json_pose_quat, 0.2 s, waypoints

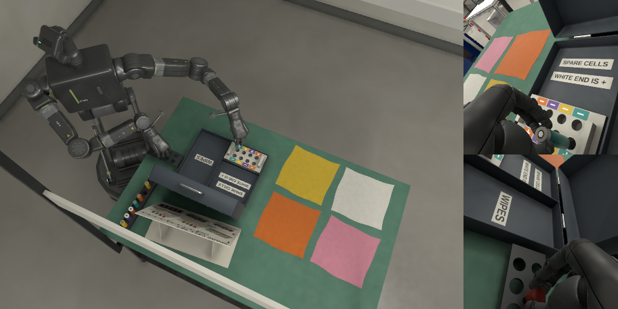R 322 259 867, 0 0 -100, 89 46 -1, 13, tips 15 25 125, 21 52 126, 4 53 126, -12 47 122, -28 49 109. L 406 613 932, 0 0 -100, -99 -15 0, 13, tips 15 -32 124, 24 -59 126, 6 -60 125, -10 -43 56, -22 -42 51. Base. Camera 1252 339 2564, -43 12 -90, 30 95 -1
{"right": {"position": [0.322, 0.259, 0.867], "rotation": [0.001, -0.518, -0.855, 0.002], "gripper": 0.013, "thumb": [0.015, 0.025, 0.125], "index": [0.021, 0.052, 0.126], "middle": [0.004, 0.053, 0.126], "ring": [-0.012, 0.047, 0.122], "little": [-0.028, 0.049, 0.109]}, "left": {"position": [0.406, 0.613, 0.932], "rotation": [0.000, -0.759, 0.651, 0.003], "gripper": 0.013, "thumb": [0.015, -0.032, 0.124], "index": [0.024, -0.059, 0.126], "middle": [0.006, -0.060, 0.125], "ring": [-0.010, -0.043, 0.056], "little": [-0.022, -0.042, 0.051]}, "base": [0.000, 0.000, 0.000]}

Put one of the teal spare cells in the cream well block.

{"right": {"position": [0.319, 0.257, 0.853], "rotation": [0.001, -0.518, -0.856, 0.003], "gripper": 0.000, "thumb": [0.014, 0.044, 0.120], "index": [0.020, 0.042, 0.122], "middle": [0.005, 0.043, 0.120], "little": [-0.027, 0.049, 0.109]}, "left": {"position": [0.408, 0.614, 0.917], "rotation": [0.000, -0.757, 0.653, 0.002], "gripper": 0.000, "thumb": [0.017, -0.047, 0.120], "index": [0.022, -0.049, 0.122], "middle": [0.006, -0.055, 0.123]}}
